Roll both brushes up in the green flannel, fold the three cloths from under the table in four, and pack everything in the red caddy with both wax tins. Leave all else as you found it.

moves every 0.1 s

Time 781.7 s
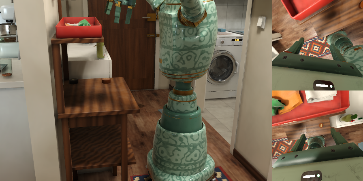C519 R452529697470595494480500598085e493481768 L481535595483598496547512587088e543491547

hold
hold
hold
R501510501 L501501500
R501520502
R501528503
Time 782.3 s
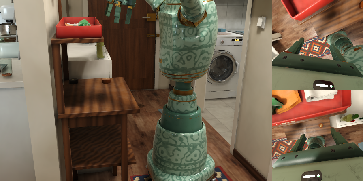C519 R453531698470595494480500598085e492482769 L482535595483598496547512587088e543491547

R501531503
R501535503
R501538503499500500500e494513505
R501541503e493515504
R501542504
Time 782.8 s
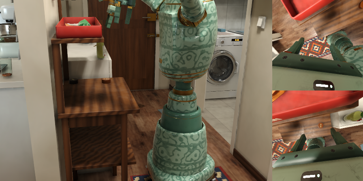C519 R453551699469595494481500598085e489490771 L481535595482598496547512587088e543491547

R501545503
R501546503
R501547502
R501547502
R501548502499500500500
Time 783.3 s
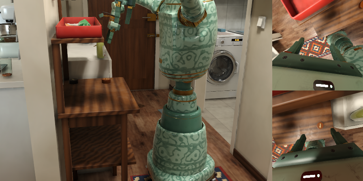C519 R453575701470595494481500598085e483502771 L482535595483598496547512587088e543491547

R500548501
R500547501
R500546501
R500545501
R500544501
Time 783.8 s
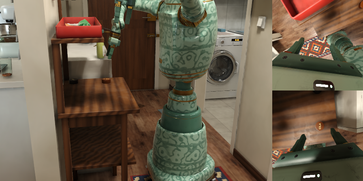C519 R452599701470595494481500598085e478516769 L481535595483598496547512587088e543491547

R500541500
R499539500
R499535500e496519493
R499533500499500500500e497517493
R500529500
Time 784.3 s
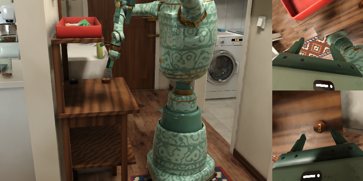C519 R452619702470595494481500598085e475528765 L481535595483598496547512587088e543491547

R500524500
R500514500
hold
R500501500
hold
hold
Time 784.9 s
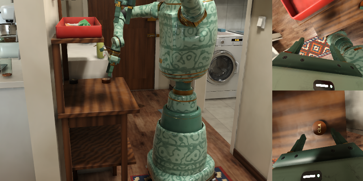C519 R451625702470595494481500598085e475533764 L482535595483598496547512587088e543491547

R499503500
R499505501
R498506502
R498506502
R498506502
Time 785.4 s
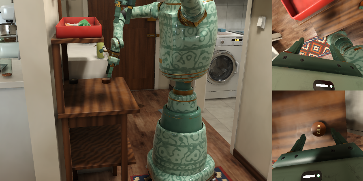C519 R450627702470595494481500598085e475534764 L481535595483598496547512587088e543491547

R498506501
R498506501
R498506501
R498506501
R499506500
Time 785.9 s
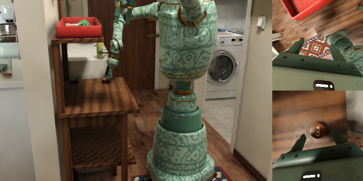C519 R449630703469595494481500598085e475536763 L481535595483598496547512587088e543491547

R499507500
R499507500
R498507500
R498506500
R498506499
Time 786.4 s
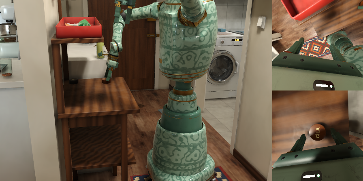C519 R448633703470595494481500598085e475538762 L481535595483598496547512587088e543491547

R499506499
R499506500
R499507500e501506501
R499507500e502508501
R499507500e502507501
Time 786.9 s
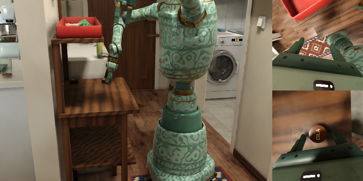C519 R448636703470595494481500598085e475541762 L482535595483598496547512587088e543491547

R499505500e502505501
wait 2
R500501500
hold
R500501500500500500460
hold
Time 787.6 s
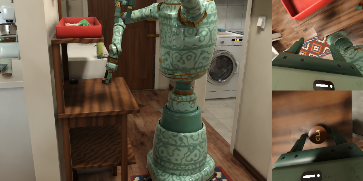C519 R447637703470595494481500598078e476542762 L481535595483598496547512587088e543491547

hold
hold
hold
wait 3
R502493501
R504486501501500500500
